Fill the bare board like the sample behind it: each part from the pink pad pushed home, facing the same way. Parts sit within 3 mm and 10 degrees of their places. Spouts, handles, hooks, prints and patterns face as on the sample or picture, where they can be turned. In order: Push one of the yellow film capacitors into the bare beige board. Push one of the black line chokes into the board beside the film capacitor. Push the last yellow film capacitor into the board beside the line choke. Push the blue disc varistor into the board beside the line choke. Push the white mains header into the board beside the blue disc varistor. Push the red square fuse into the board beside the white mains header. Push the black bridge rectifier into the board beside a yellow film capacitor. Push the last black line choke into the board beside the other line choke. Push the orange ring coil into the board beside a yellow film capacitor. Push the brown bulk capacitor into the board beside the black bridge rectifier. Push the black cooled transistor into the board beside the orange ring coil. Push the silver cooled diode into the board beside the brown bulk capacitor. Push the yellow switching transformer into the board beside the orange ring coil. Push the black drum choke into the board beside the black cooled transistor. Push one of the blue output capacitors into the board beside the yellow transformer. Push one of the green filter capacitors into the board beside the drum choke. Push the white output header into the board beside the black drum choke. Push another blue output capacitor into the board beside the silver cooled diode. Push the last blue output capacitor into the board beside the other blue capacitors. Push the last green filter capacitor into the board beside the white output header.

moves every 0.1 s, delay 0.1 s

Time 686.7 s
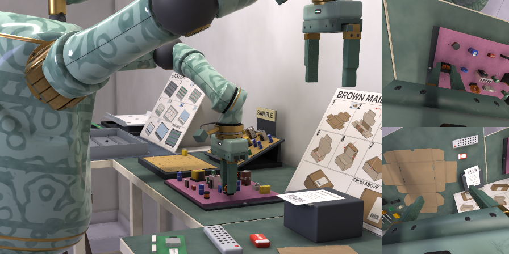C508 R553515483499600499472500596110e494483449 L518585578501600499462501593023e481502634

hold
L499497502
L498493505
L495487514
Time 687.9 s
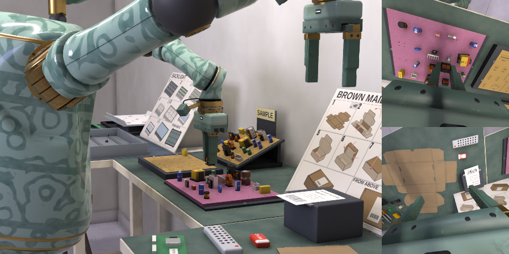C508 R553515483499600499472500596110e494483449 L508574613502600499462502593023e464494663

L483500554
L482500553
L482500553500500501500e462502526
L483500553e462504523
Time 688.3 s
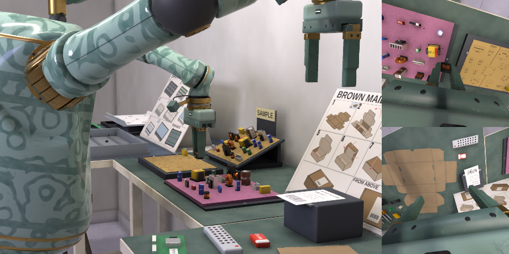C508 R553515484499600499472500596110e494483449 L500574638502600499462502593023e445496681

L483500553
L483499553
L483500553
L484502553
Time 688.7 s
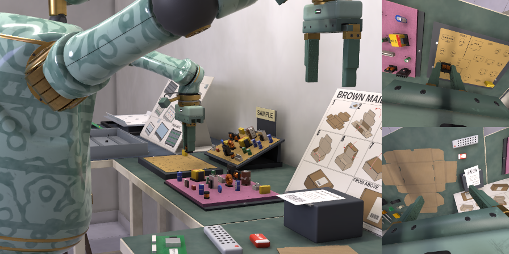C508 R553515484499600499472500596110e494483449 L493574661502600499462501593023e428500689

L484505553
L484509553
L483513552
L484515549
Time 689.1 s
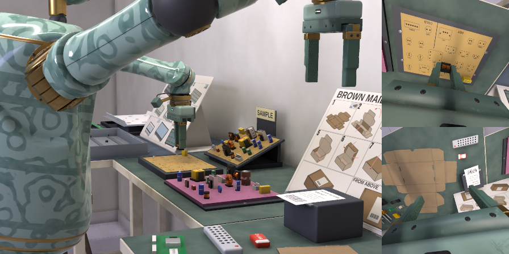C508 R553515483499600499472500596110e494483449 L488577681501600500462501593023e419504691

L487514543
L491510532e494503501
L494506520e497499500
L497502508
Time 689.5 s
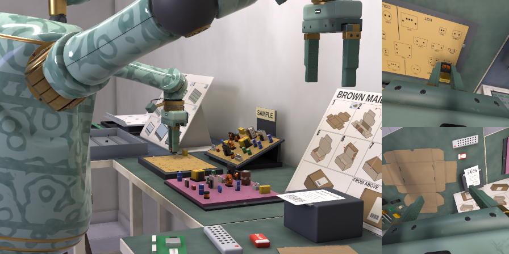C508 R553515484499600499472500596110e494483449 L483583697501600500462500593023e413507692

hold
hold
hold
L500499500
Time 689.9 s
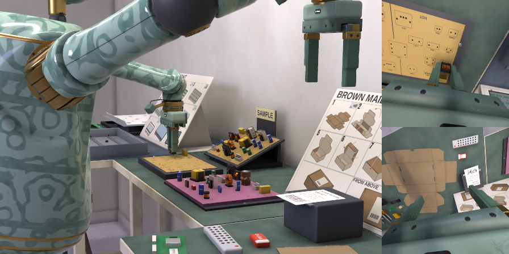C508 R553515484499600499472500596110e494483449 L482583698501600500462500593023e412507692

hold
L500500500
L501502499500501500500
L501503499
L500503500
L500504500
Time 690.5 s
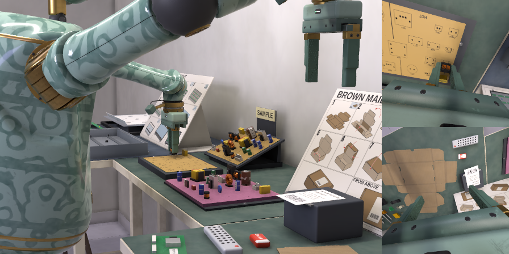C508 R553515484499600499472500596110e494483449 L483584698501600500463500593023e413507692

L500506500
L500507500
L500508500
L500506500
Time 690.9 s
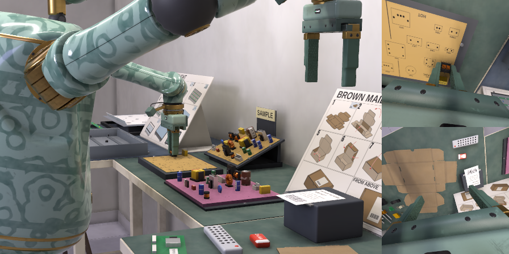C508 R553515483499600499472500596110e494483449 L483586698501600500463500593023e414508692

L500506500
hold
hold
L500509500
L500510500
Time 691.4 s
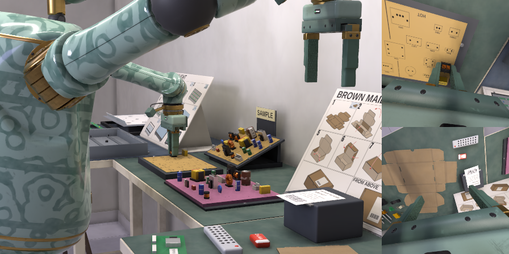C508 R553515483499600499472500596110e494483449 L483586698502600501463500593023e414508692

L500506500
L500502500
L500501500
L500500500500500500510
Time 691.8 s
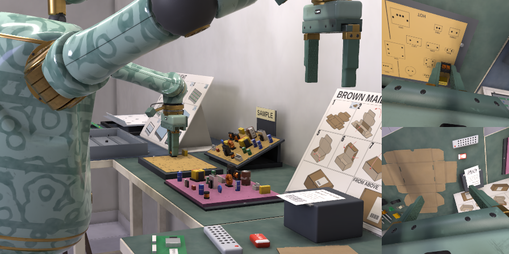C508 R553515483499600499472500596110e494483449 L483586698501600500463500593023e414508692

L500500500500500499506
hold
hold
L500498500
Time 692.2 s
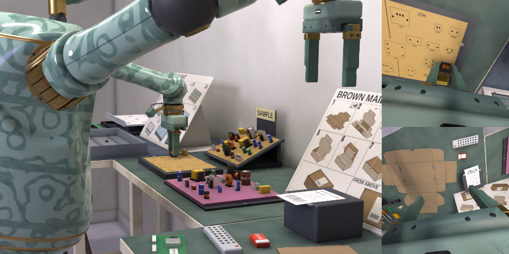C508 R553515483499600499472500596110e494483449 L483586698502600500463500593029e413508692

L500494500
L500488500
L499481499
L500477498
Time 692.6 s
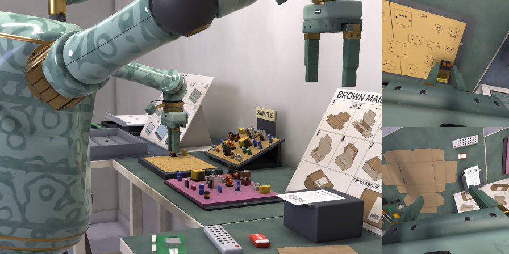C508 R553515484499600499472500596110e494483449 L483581698502600500462500593029e412507692

L503483492
L508491485500500501491
L515497472
L520499462
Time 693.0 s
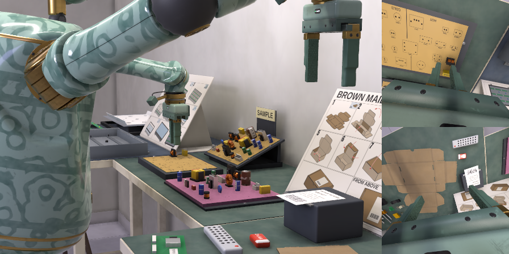C508 R553515484499600499472500596110e494483449 L486576692501600500462500593020e415505692

L523499456e527492495
L524499453e533489492
L525500453
L525500453
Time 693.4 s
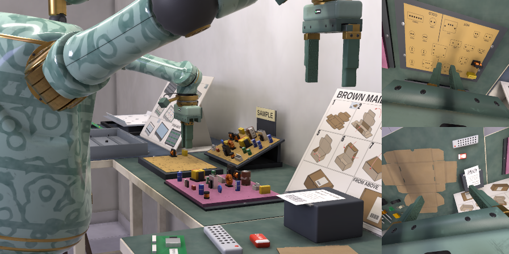C508 R553515484499600499472501596110e494483449 L495576675501600500463500593020e424502690

L525500452
L526499452
L526499452
L526499452500501499500
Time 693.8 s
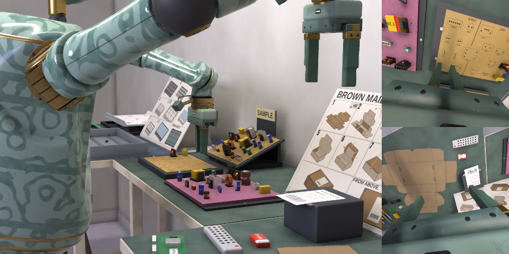C508 R553515484499600499472501596110e494483449 L506576654501600500463500593020e440499684

L525499452
L525499452e537494470
L525499451
L525499452
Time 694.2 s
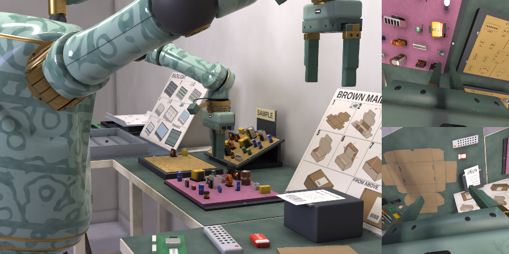C508 R553515484499600499472501596110e494483449 L517576634501600500463500593020e456498673

L525499452
L525499452
L525499452
L526500452
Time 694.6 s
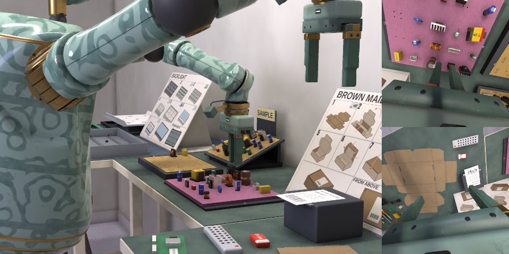C508 R553515484499600499472501596110e494483450 L528576611500600500463500593020e473498653

L526500453
L524502455
L520507461
L516514470
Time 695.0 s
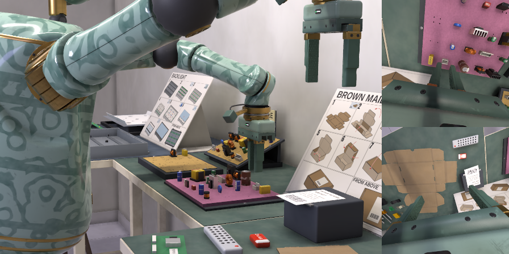C508 R553515483499600499472500596110e494483450 L538578592500600500463500593020e481503633

L510514483
L505511493
L501506499
hold
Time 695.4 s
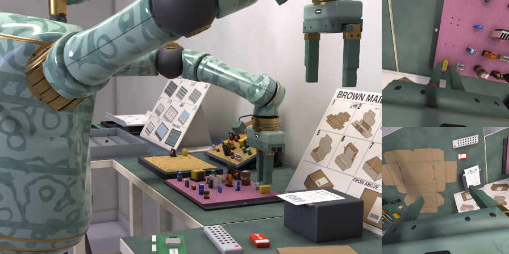C508 R553515483499600499472500596110e494483450 L541583587500600499463501593020e483508627

hold
hold
L500504500
L501508500500499500500
L501510500
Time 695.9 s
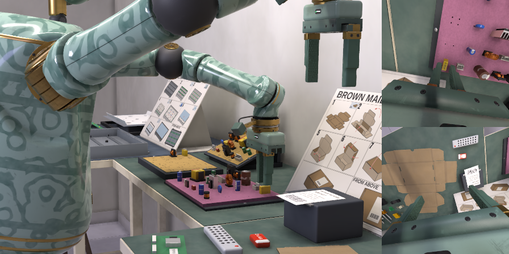C508 R553515483499600499472500596110e494483449 L541584587501600499463501593020e483510626

L500509500
L499506500
L499504500
hold
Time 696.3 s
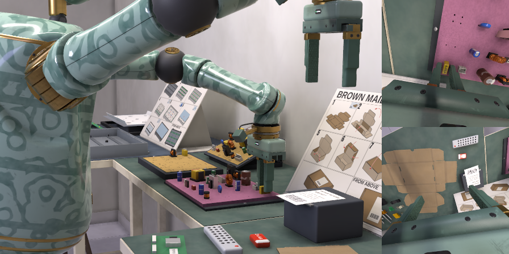C508 R553515483499600499472500596110e494483449 L542587587501600499462501593020e483511626

hold
L500499500500500500480
hold
hold
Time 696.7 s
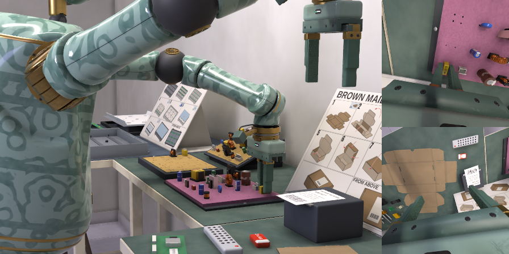C508 R553515483499600499472500596110e494483449 L542588587501600500462501593009e483512626

hold
L499499500
L499497500
L499495500
L500494500e500495499
L500494500e500495499
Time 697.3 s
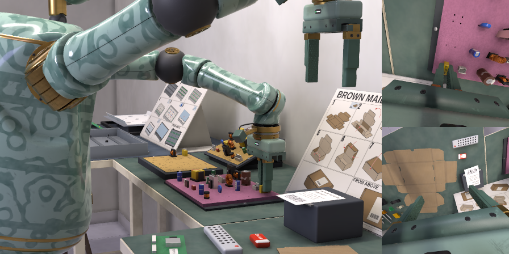C508 R553515483499600499472500596110e494483449 L541587587501600500463501593009e483511626

Le500496499
hold
L499499500
hold
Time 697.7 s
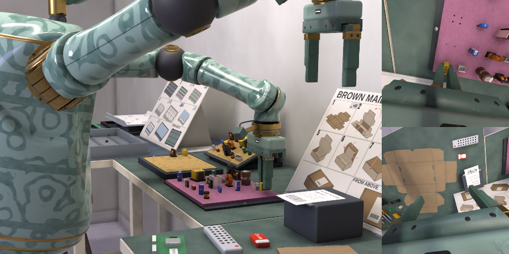C508 R553515483499600499472500596110e494483449 L541585587501600500462501593009e483509626

L499498501
L497494504500502500500
L493487510500505500500
L486479521500509500500
L479474531500514501500
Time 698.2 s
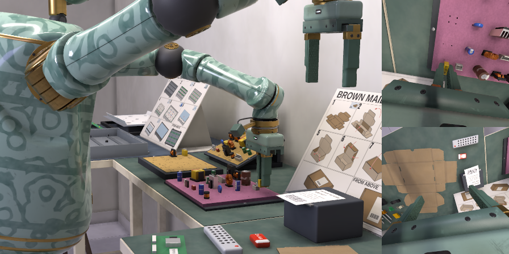C508 R553515483499600499472500596110e494483449 L540582590501600500467501594009e482505633

L472479541500518501500
L469488546500521502500
L468496547500521502500
L468499548500522501500
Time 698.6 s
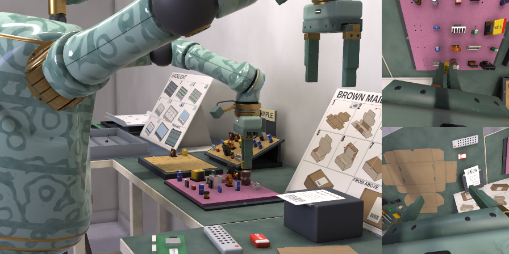C508 R553515484499600499472500596110e494483449 L530575604501600499489501599009e475500649

L467500547500522501500e468499544
L468500547500522501500
L468500547501521501500
L468501547501521501500
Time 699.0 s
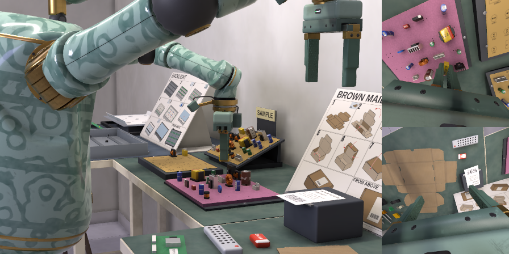C508 R553515483499600499472500596110e494483449 L515574627501600499525501597009e458501672

L468501547500522501500
L468500547500522501500
L468500548500522501500
L468500547500521501500
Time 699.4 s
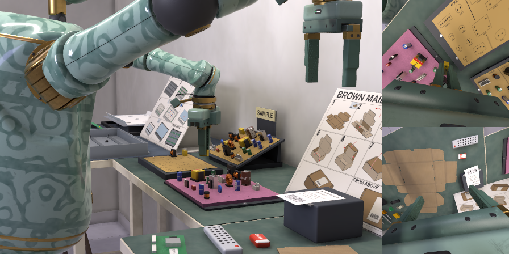C508 R553515484499600499472500596110e494483449 L504574644501600499550500586009e444503682

L468501547501522501500
L468501547501521500500
L468502547500522500500
L469505546500521500500
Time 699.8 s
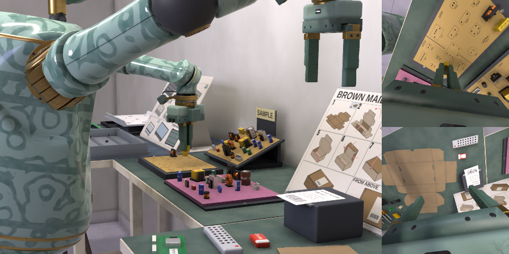C508 R553515483499600499472500596110e494483449 L489575667501600500577499564009e419508692

L472513541500519500500
L476518537500517500500
L483517525500512500500
L490512515500507500500
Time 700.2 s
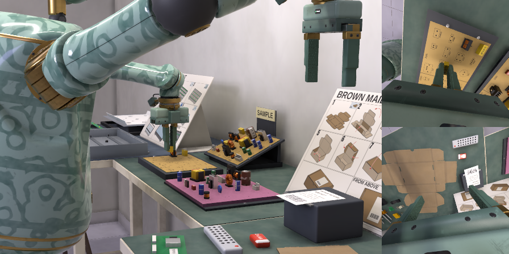C508 R553515484499600499472500596110e494483449 L479579682501600500590499543009e408511693

L495506506
hold
L500500500501500500500
hold
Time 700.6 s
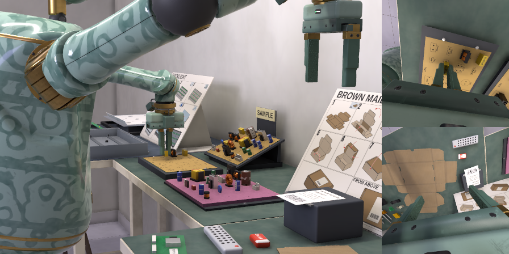C508 R553515483499600499472500596110e494483449 L477583686501600500593499538009e406512693

hold
L500501499
L500503499
L500504499
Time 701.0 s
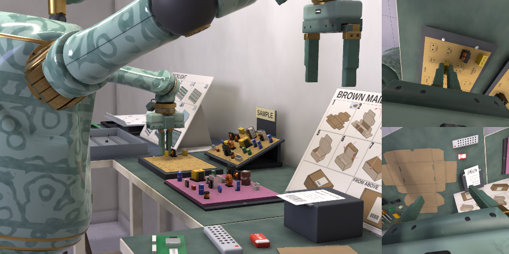C508 R553515484499600499472500596110e494483449 L477583686501600500593499538009e406512693

L500504500
L500505500
L500507500
L500509500
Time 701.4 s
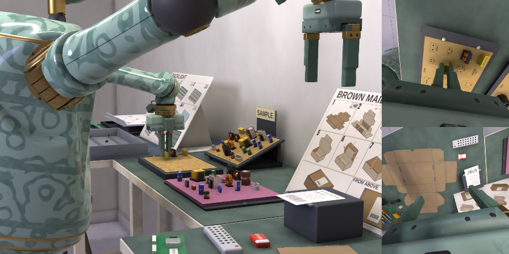C508 R553515483499600499472500596110e494483449 L477585686501600501593499538009e406512693

L500511500
hold
L500510501500501500500
hold
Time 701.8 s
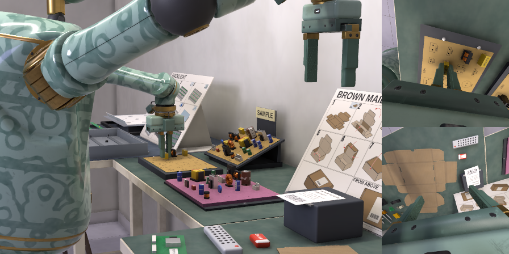C508 R553515483499600500472500596110e494483449 L477585686501600501593498537009e407513693

L500510501500500500500
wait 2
L500513501
L500516501
L500517501
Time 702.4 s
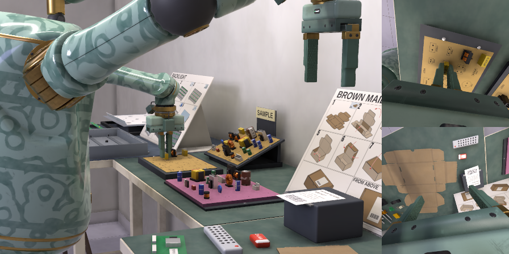C508 R553515483499600500472500596110e494483449 L477585686502600501593498537009e407513693

L500518501
hold
L500517501
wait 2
L500512501
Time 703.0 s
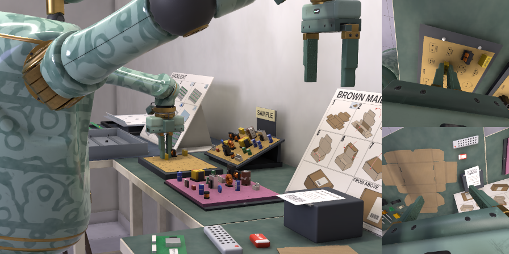C508 R553515483499600500472500596110e494483449 L477586686502600501593498537009e407513693

L500507501
L500504501
L500501501
hold
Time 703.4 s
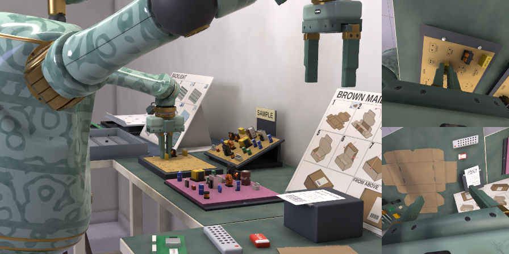C508 R553515483499600499472500596110e494483449 L477586686501600501593499537009e407513693

L501500501500500500510
L501500501500500500506
L500499499
L501494496
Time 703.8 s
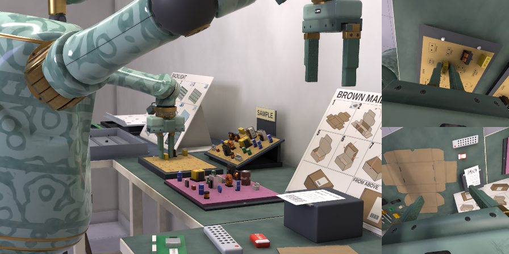C508 R553515484499600499472500596110e494483449 L477586686501600501593499537015e407513693

L503487491
L508480479e509492500
L512477467e517491499
L516482458e526491498
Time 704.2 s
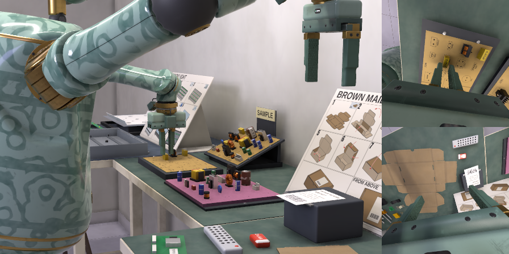C508 R553515484499600499472500596110e494483449 L479580680501600501593498537015e410510693

L518491451
L520497449
L521499448
L520500448
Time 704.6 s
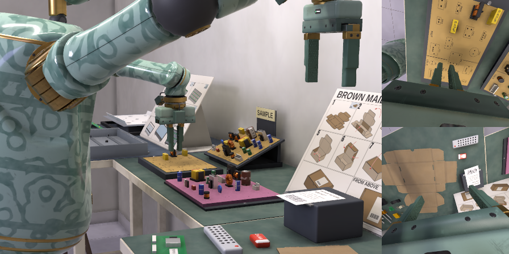C508 R553515484499600499472501596110e494483450 L487576659501600501593499537015e425508690

L519500448
L519500448
L520500449
L520499449
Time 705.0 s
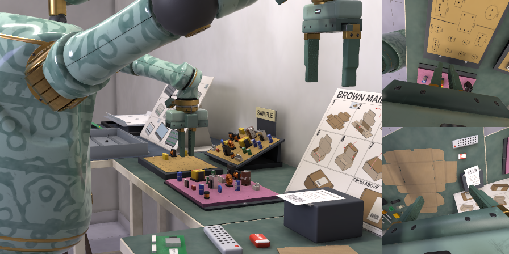C508 R553515484499600499472501596110e494483450 L496576637501600500593499537015e444506683

L520499449
L519499449
L520500448e538496465
L520501448e536496461
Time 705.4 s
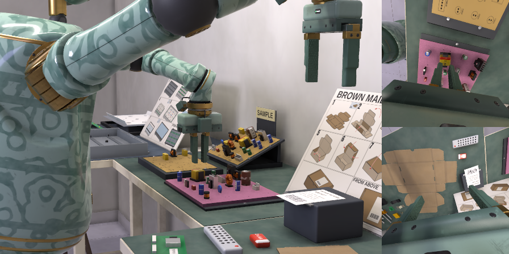C508 R553515483499600499472501596110e494483450 L504576615500600500593500537015e462505669

L520502449
L517508454499500499500
L515514462
L510514475
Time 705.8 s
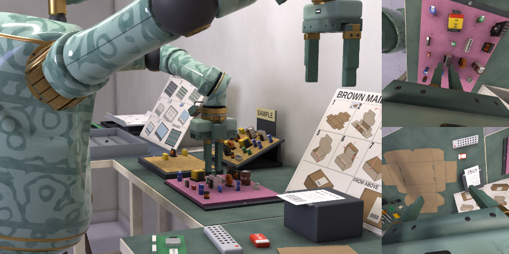C508 R553515483499600499472500596110e494483449 L511579595500600499593500537015e474506652

L506511486
L502506495
hold
hold
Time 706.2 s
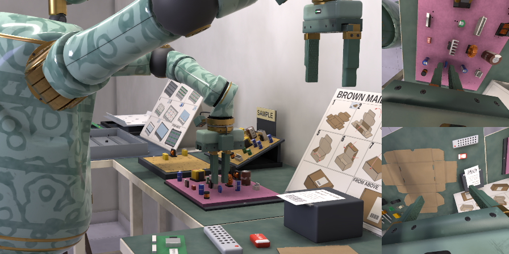C508 R553515483499600499472500596110e494483449 L514583589500600499593500537015e476509649

hold
L500504500
L500508499
L499510499
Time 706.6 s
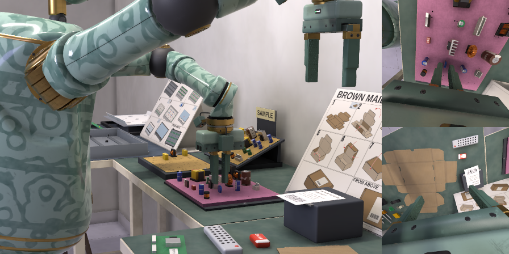C508 R553515483499600499472500596110e494483449 L514583589501600499593500537015e476509649

L499510500
L500507500
L500504500
hold
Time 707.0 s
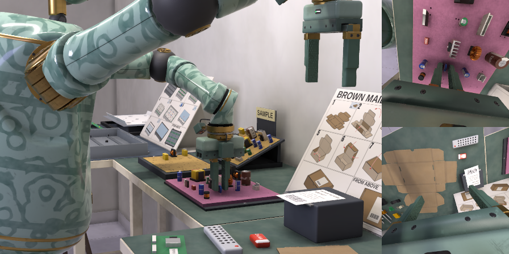C508 R553515483499600499472500596110e494483449 L514587589501600499593500537015e476512648

hold
L499500500500500500485
hold
hold
